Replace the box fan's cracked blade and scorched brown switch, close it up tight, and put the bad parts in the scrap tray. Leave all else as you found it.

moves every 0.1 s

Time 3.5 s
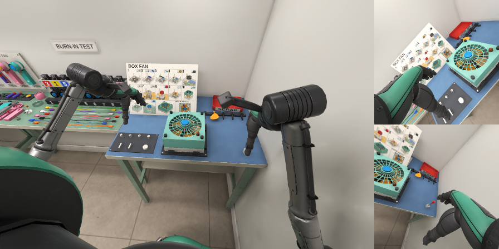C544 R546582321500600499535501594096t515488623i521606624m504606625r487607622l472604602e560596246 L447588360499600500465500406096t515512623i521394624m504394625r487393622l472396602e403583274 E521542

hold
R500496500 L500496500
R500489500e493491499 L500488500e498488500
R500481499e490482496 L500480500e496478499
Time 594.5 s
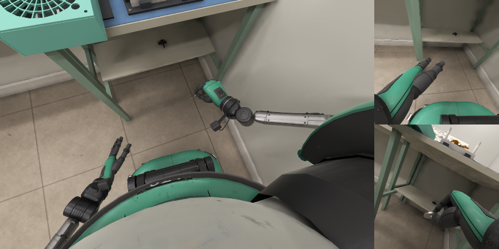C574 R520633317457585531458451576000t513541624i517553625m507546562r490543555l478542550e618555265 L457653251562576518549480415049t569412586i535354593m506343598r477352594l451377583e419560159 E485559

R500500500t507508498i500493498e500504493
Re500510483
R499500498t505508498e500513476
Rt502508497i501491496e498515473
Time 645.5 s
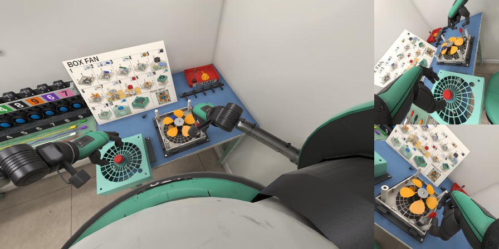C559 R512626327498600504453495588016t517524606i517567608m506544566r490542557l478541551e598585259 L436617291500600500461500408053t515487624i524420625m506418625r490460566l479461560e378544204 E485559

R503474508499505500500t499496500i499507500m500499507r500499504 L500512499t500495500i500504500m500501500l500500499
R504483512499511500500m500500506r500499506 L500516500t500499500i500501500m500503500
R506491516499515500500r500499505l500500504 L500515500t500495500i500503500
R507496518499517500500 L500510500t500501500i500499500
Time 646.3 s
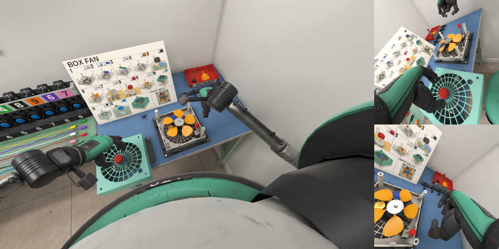C559 R518619341499600502496498600020t517522606i517572608m506543574r490540566l478539559e586592264 L436623291500600500461500408050t515485624i524421625m506421625r490460566l478461560e380551202 E485559

R508498519499518500500l501500501
R508498518499518500500m500500501
R509498518499517500500
R510497517500517500500
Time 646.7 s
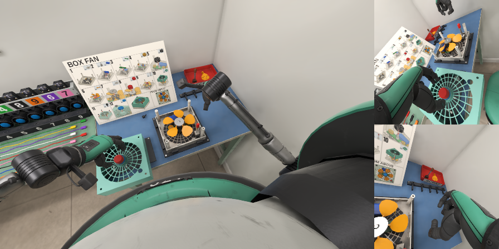C559 R522618349499600500522500598020t517522606i517572608m506543574r490540566l479539560e578594268 L436623291500600500461500408050t515486624i524421625m506421625r490460566l478461560e380551202 E485559

R513497518500517499500
R523498523499511499500
R534497528500504500500e511493511
R542497529e520490508
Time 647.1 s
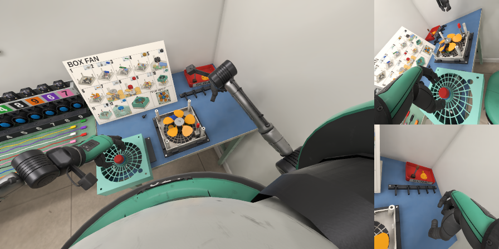C559 R533617359500600500535500594020t517522606i517572608m506543575r490540566l479539560e577593273 L436623291500600500461500408050t515486624i524421625m506421625r490460566l478461560e380551202 E485559

R545497527e521490506
R545497526e519490505
R543498524e516490505
R535497520e512491504
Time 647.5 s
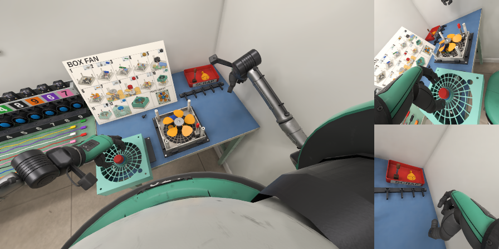C559 R551617370500600499535501594020t517522606i517572608m506543575r490540566l479539560e585589275 L436623291500600500461500408050t515486624i524421625m506421625r490460566l478461560e380551202 E485559

R526498515e509493504
R514499508
hold
R500499500
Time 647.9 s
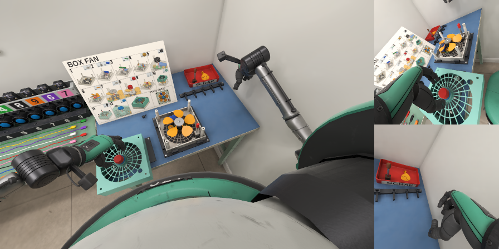C559 R556617373500600500535500594020t517522606i517572608m506543575r490540566l479539560e587587276 L436623291500600500461500408050t515486624i524421625m506421625r490460566l478461560e380551202 E485559

hold
R500500500500501500500
hold
hold
hold
